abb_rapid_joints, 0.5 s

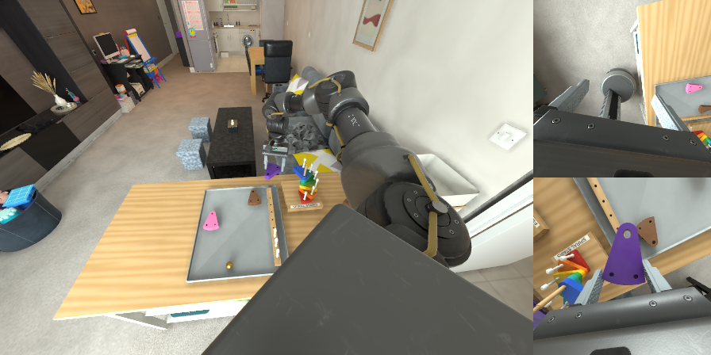R joints 100 52 -128 69 -67 26 -17, 523 -523 202, -9 15 -98, 82 57 1, 67. L joints 137 40 -125 120 -71 29 -170, 450 299 429, 0 0 -100, 44 -90 0, 110. Torso joints 917. Base. Head -45 45. Camera 108 -58 756, 50 -50 -71, -71 -71 0
T_ROB_R: MoveAbsJ [100.5,52.0,-128.0,68.9,-66.7,26.2,-17.0], vmax, fine, tool0;
T_ROB_R: g_MoveTo 66.8;
T_ROB_L: MoveAbsJ [137.2,39.9,-124.9,119.8,-70.9,29.2,-169.7], vmax, fine, tool0;
T_ROB_L: g_MoveTo 110.0;
Set_torso [917.5];
Set_base [0.0,0.0,0.0];
Set_head [-45.0,44.9];

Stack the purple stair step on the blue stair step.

T_ROB_R: MoveAbsJ [111.3,51.8,-141.7,66.8,-73.3,27.5,-79.5], vmax, fine, tool0;
T_ROB_R: g_MoveTo 51.0;
T_ROB_L: MoveAbsJ [137.3,39.8,-124.8,119.8,-71.0,29.3,-169.7], vmax, fine, tool0;
Set_torso [916.5];
